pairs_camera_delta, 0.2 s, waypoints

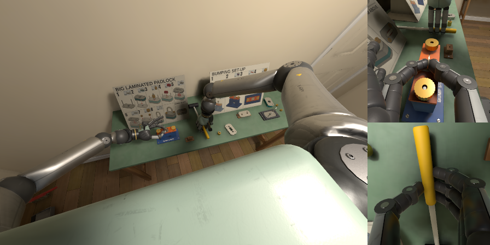R 136 36 824, 4 56 83, -97 23 -11, 12, tips 0 -15 144, 23 14 146, 0 15 146, -23 16 146. L -118 44 730, 89 -12 43, 34 82 -46, 0, tips 0 7 144, 23 -78 145, 0 -6 146, -23 -78 145. Base. Head -16 58. Camera 1599, 0 -52 -85

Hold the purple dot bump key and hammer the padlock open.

R: position x=+0 y=+1 z=+0 rotation rx=-0.1 ry=+0.0 rz=+0.0 grip=-12 thumb thumb_x=+0 thumb_y=+20 thumb_z=-10 index index_x=+0 index_y=-13 index_z=-5 middle middle_x=+0 middle_y=-11 middle_z=-4 ring ring_x=+0 ring_y=-11 ring_z=-5 | L: position x=-1 y=+0 z=+0 thumb thumb_x=+0 thumb_y=-21 thumb_z=-12 index index_x=+0 index_y=+0 index_z=+0 middle middle_x=+0 middle_y=+29 middle_z=-18 ring ring_x=+0 ring_y=-1 ring_z=+0 | base forward=+0 left=+0 turn_left=+0.0 | head pan=+0.1 tilt=-0.1
